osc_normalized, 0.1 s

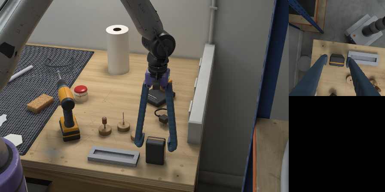R 627 -66 95, -1 0 -100, -71 71 1, 94. Camera -70 -1074 1106, 45 70 -55, 84 -54 0

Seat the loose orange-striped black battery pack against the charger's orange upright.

[-0.005, -0.003, -0.006, 0.000, 0.000, 0.000, 0.43]
